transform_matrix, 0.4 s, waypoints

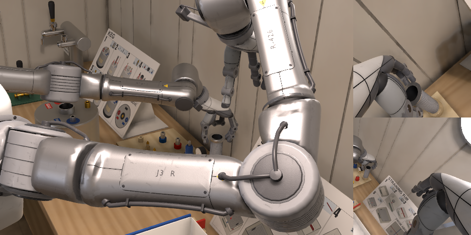R 499 -333 538, 0 0 -100, 100 0 0, 104, tips 9 -10 133, 25 112 135, 7 113 135, -11 113 131. L 837 -27 158, 0 0 -100, -90 45 0, 56, tips 13 -15 134, 25 -87 135, 7 -86 135, -11 -43 71. Base. Camera -278 -866 980, 65 59 -48, 68 -73 3
right matrix: 0.000 1.000 -0.002 0.499 1.000 0.000 0.001 -0.333 0.001 -0.002 -1.000 0.538; gripper: 0.104; thumb: 0.009 -0.010 0.133; index: 0.025 0.112 0.135; middle: 0.007 0.113 0.135; ring: -0.011 0.113 0.131
left matrix: -0.445 -0.895 0.002 0.837 -0.895 0.445 0.000 -0.027 -0.001 -0.001 -1.000 0.158; gripper: 0.056; thumb: 0.013 -0.015 0.134; index: 0.025 -0.087 0.135; middle: 0.007 -0.086 0.135; ring: -0.011 -0.043 0.071
base: 0.000 0.000 0.000

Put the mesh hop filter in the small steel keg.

right matrix: 0.000 1.000 -0.001 0.499 1.000 0.000 0.001 -0.333 0.001 -0.001 -1.000 0.538
left matrix: -0.445 -0.896 0.003 0.837 -0.896 0.445 0.000 -0.027 -0.001 -0.002 -1.000 0.155; gripper: 0.051; thumb: 0.014 -0.020 0.134; index: 0.025 -0.084 0.135; middle: 0.007 -0.083 0.135
